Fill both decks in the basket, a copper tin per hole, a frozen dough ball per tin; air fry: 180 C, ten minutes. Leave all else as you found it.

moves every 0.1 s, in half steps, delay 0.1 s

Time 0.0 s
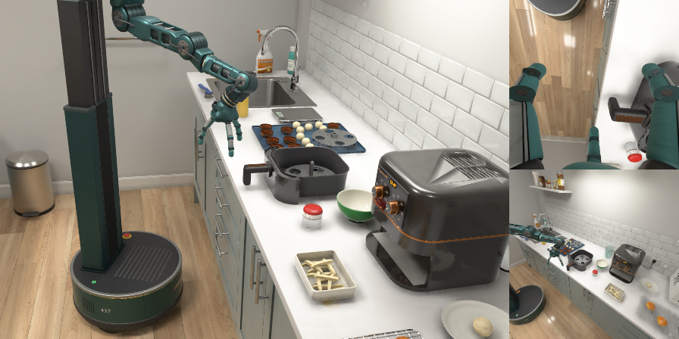C526 R481683679500600500599500483148t500416653i573542653m427542653e449606715

hold
R502500499
R506502498499496498500
R515502493496490495500
R525502487495484491500
R532502483492478488500
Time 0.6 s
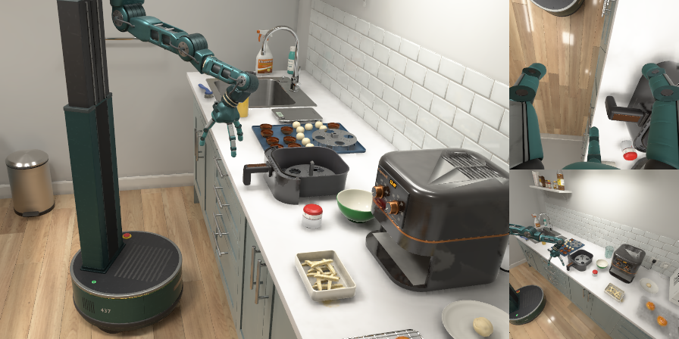C526 R484684677504600498599496490148t500416653i573542653m427542653e449608716

R540504480491472486500e500526513
R547500478488468483500e503538514
R554498478484462484500e498542518
R556490477480456484500e503546520
R554486478478452486500e497550522
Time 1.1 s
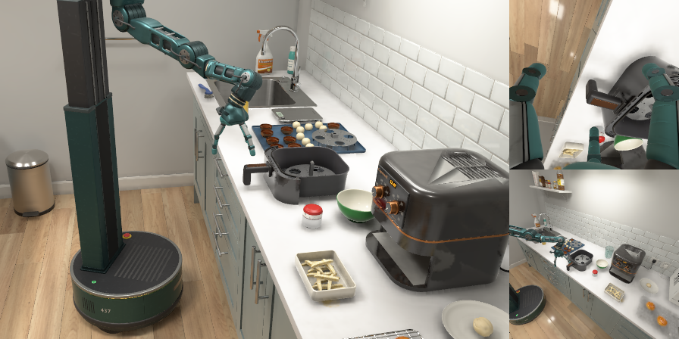C526 R497683671519598490596483523148t500416653i573542653m427542653e450617720

R550480479475450487500e496554525
R547474484472448491500
R540466487468448494500
R530460490465450497500
R523456494465452501500
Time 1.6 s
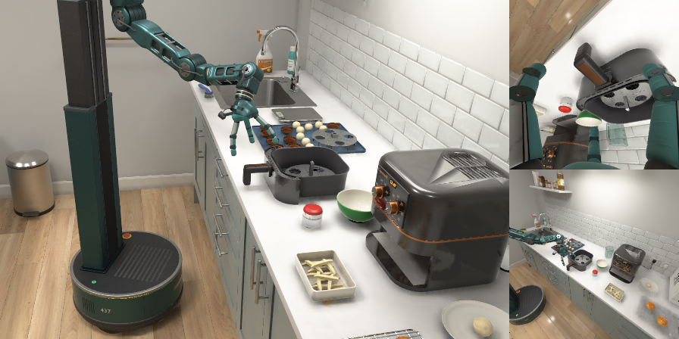C526 R509675667533592478573490568148t500416653i573542653m427542653e447631727

R514452497461456505500
R506448500460460507500
R499446503461466509500
R491446503463470510500
R485450505465474510500
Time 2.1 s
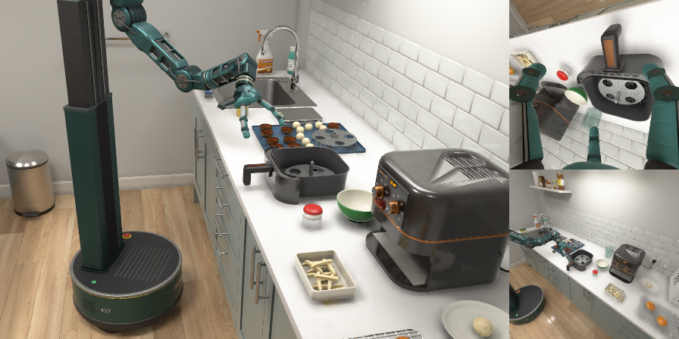C526 R510661666538583460545522587148t500416653i573542653m427542653e443643734

R480454504468480511500
R480458504472486510500
R483464506477488508500
R485472505483492506500
R489480504487496504500
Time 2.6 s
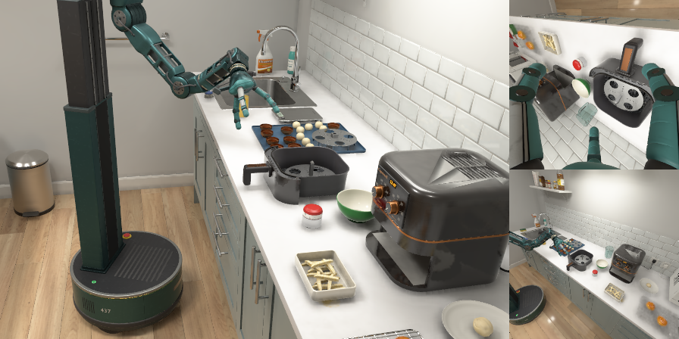C526 R505650667538575446530545584148t500416653i573542653m427542653e439651739

R494488502492498503500
hold
hold
R497498499498500501500
R482480504489496504500t500506500i495497500m505497500
R465458510475492508500t500512500i490494500m510494500
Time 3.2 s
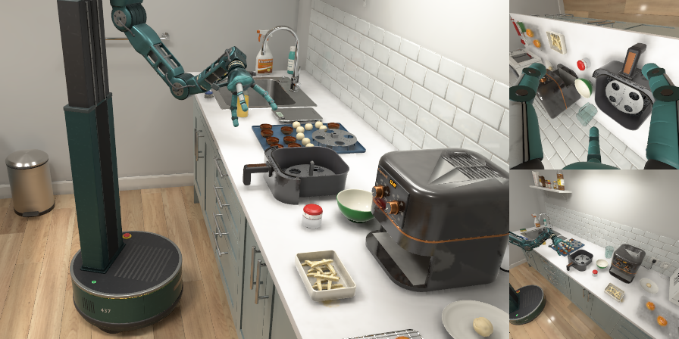C526 R503647668537573442527551581148t500417653i572541653m428541653e438652740

R449436517462492513500t500511500i490494500m510494500
R438426523457494517500t500509500i491495500m509495500
R444436521463496517500t500506500i491495500m509495500
R458454512473500515500t500505500i491495500m509495500
R479476505486500509500t500505500i491495500m509495500
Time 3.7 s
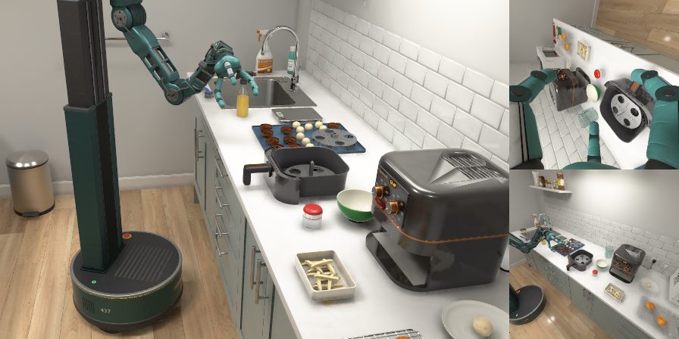C526 R489631672531556423514577562115t500432653i556532653m444532653e432660746

Rt500507500i492495500m508495500
Rt500508500i497498500m503498500
Rt500508500i497498500m503498500
Rt500499500i496497500m504497500
Rt500509500i481489498m519489498
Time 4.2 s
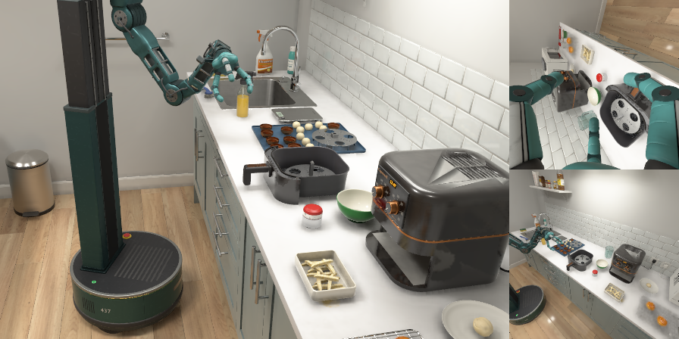C526 R488630672531555422513578561097t500441653i549528653m451528653e431660746

Rt500501500i499500500m501500500
Rt500502500i501500500m499500500
Rt500499499i509505500m491505500 B501500497
B503500491
B505500483
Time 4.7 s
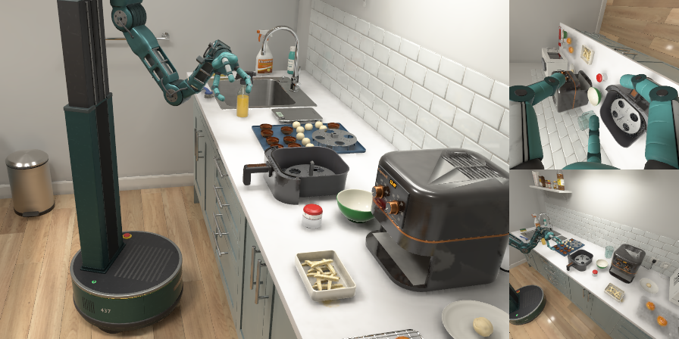C526 R488630671530555422514578560092t500444652i546527652m453527652e432660745

B506500476
R501500496 B508500469
R499500496 B510500463
B512500457
B514499451
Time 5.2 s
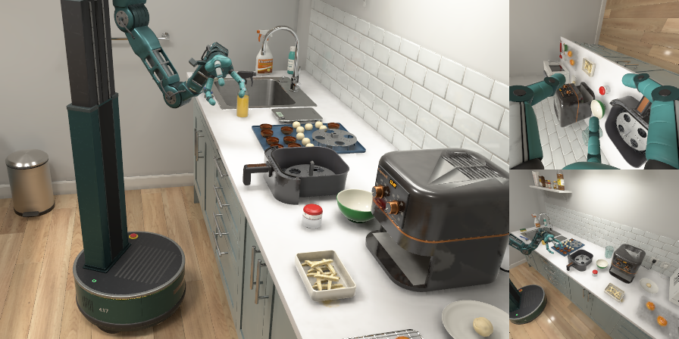C526 R481630657522555419520578559094t500444652i548527652m452527652e432660739

R500500500498502501500 B516499445
B517499441
R501502497500500500500 B518499437
B520499431
R497500499 B521499427
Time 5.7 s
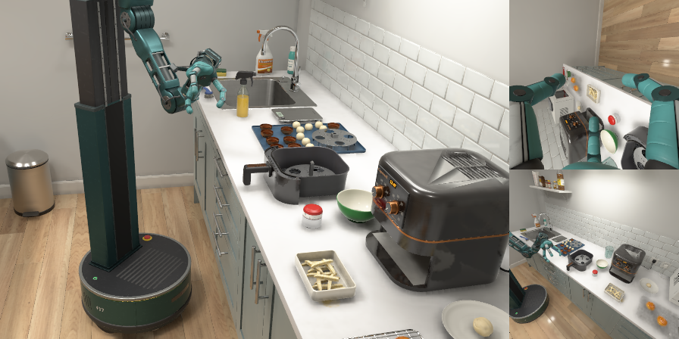C526 R459630630502554416534579552094t500444652i548527652m452527652e432660719

B521498423
B522498420
B523498418
B524498417
R499500498 B524498415
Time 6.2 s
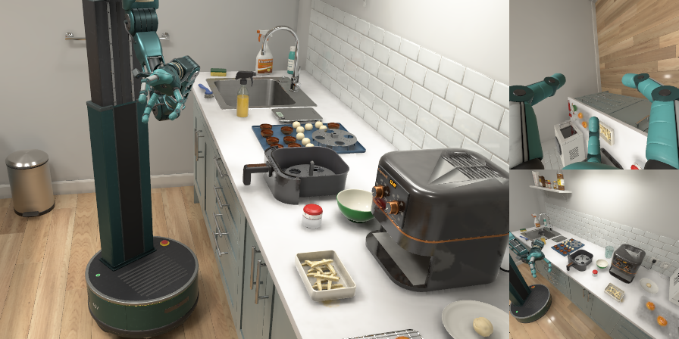C526 R425630604477554419547579540094t500444652i548527652m452527652e425660698

B525498414
B525498413
R498500501 B525498414
B524498415
B524498416
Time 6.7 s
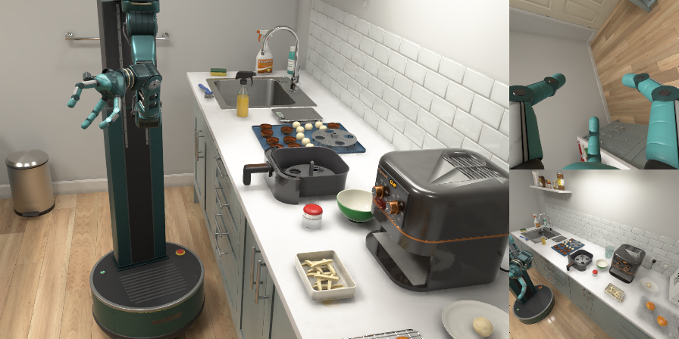C526 R381630588453554431557579523094t500444652i548527652m452527652e411660678

B523498417
B523498420
B522498423
B521498426
B520498430
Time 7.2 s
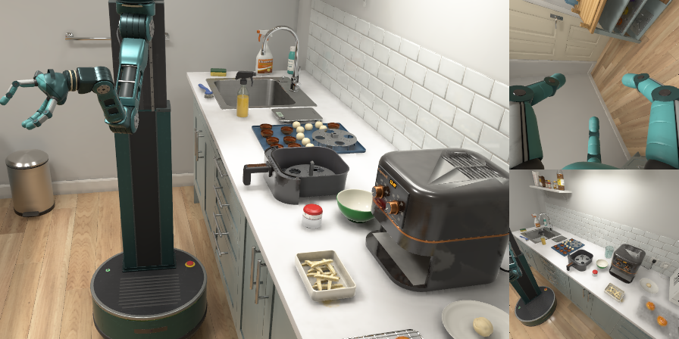C526 R342630587436554446561579507094t500444652i548527652m452527652e396660666

B519498435
B517498439
R502498499 B515498444
B514498450
B513499456
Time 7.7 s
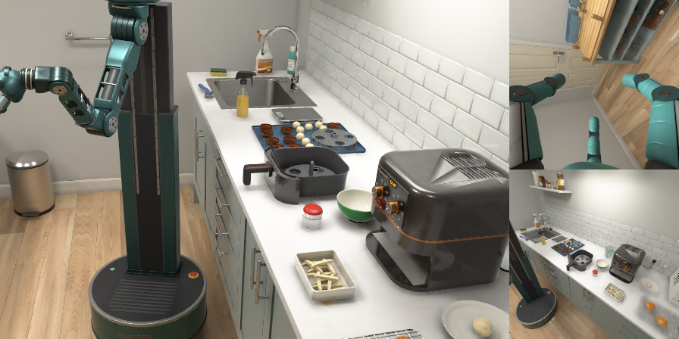C526 R307630595425554463561579491094t500444652i548527652m452527652e377660658

B511499462
R502500499 B509499468
B507499473
B505499480
B504499487
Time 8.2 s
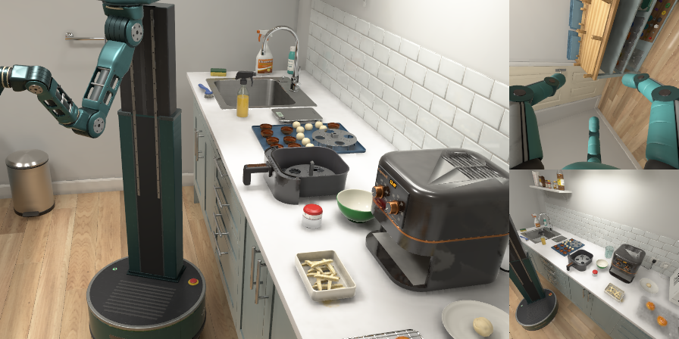C526 R292630601421554472560579484094t500444652i548527652m452527652e369660656

R503500501 B502499494
B500499500
B500499506
B501499512
B502499520
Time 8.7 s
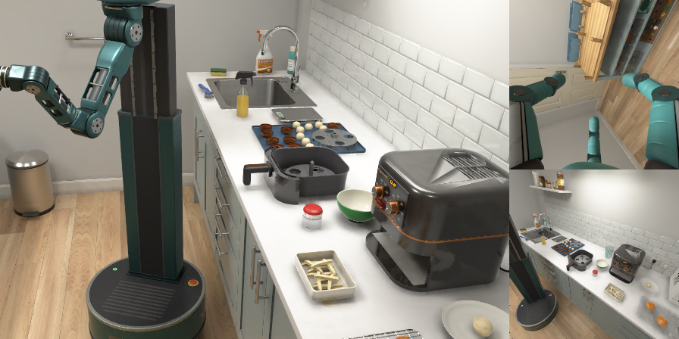C526 R293630600421554471560579485094t500444652i548527652m452527652e369660655

B503499527
R503500497 B504499533
R503500497 B505499538
B505499544
B505499549
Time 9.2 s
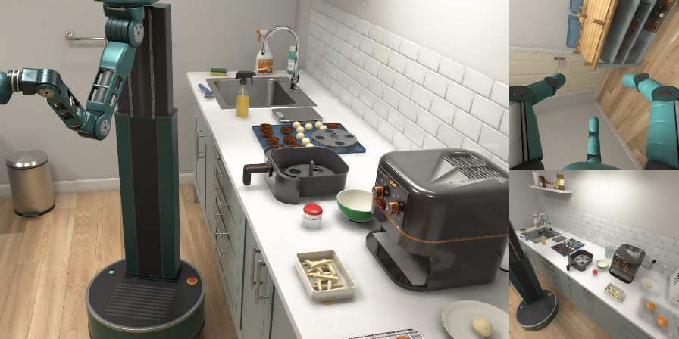C526 R309630586425554462561579492094t500444652i548527652m452527652e377660650

B506499555
B507499560
R502500499 B507499565
R503500497 B508500570
R502500499500498500500 B508500574
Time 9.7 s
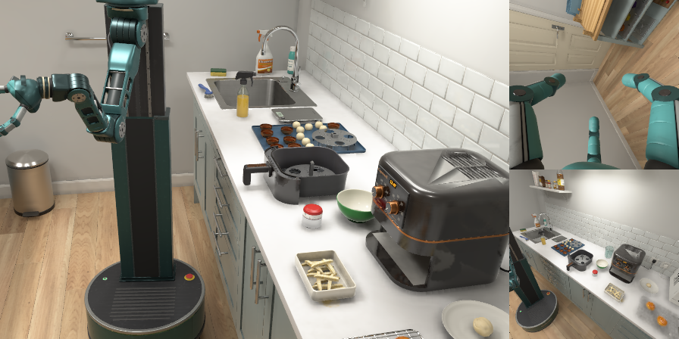C526 R340630567435554447561579505094t500444652i548527652m452527652e393660644

B509500578
B509500581
R503498501 B510500584
B510500587
R502500499 B510500589
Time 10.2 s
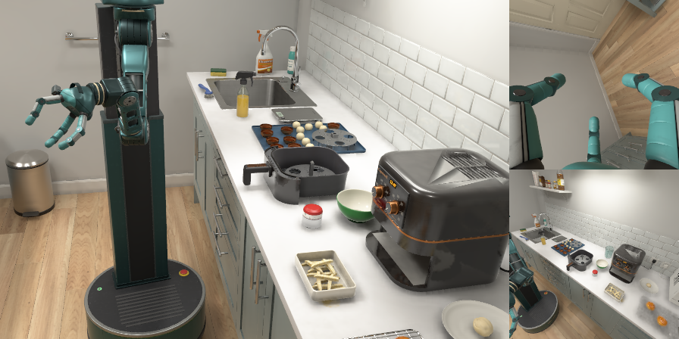C526 R386630553453554430557579523094t500444652i548527652m452527652e415660642

B510500592
B511500592
B511500593
B511500593
B510500593
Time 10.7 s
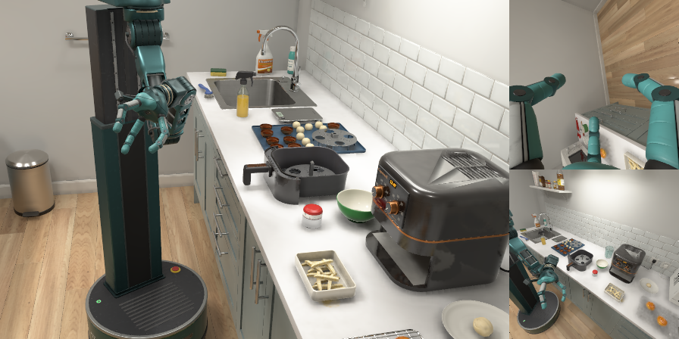C526 R440630554478554419547579540094t500444652i548527652m452527652e439660648

B510500592
B510500592
B511500590
B511500588
B510500585
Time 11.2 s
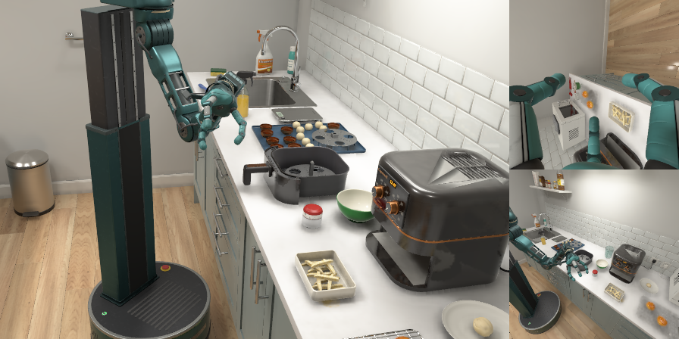C526 R490630571504554416532579553094t500444652i548527652m452527652e460660660

B509500583
B509499579
B509499574
B509499571
R499500498 B508499567
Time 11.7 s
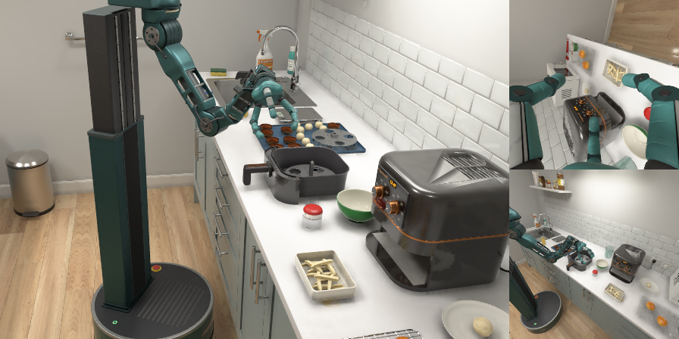C526 R527630598526554420517579559094t500444652i548527652m452527652e474660675

B507499563
B507499557
B507499551
B506499545
R499500498 B505499539
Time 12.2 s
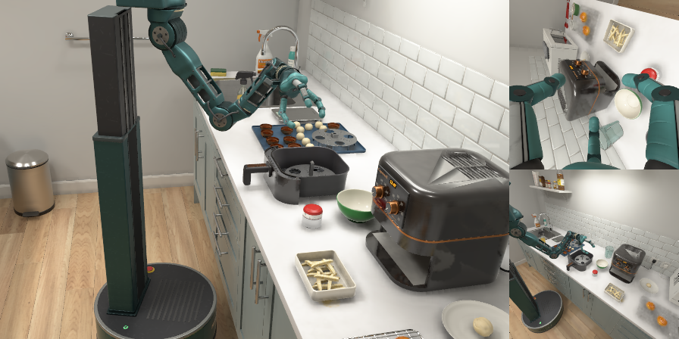C526 R548630622541554427505579561094t500444652i548527652m452527652e481660688

B504499532
B504499525
B503499519
R497500499 B502499513
R499500498500502500500
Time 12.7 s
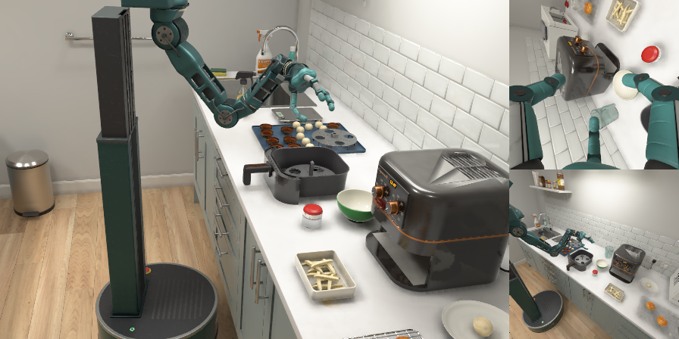C526 R556630635548554431500579562094t500444652i548527652m452527652e484660694

hold
hold
hold
hold
hold
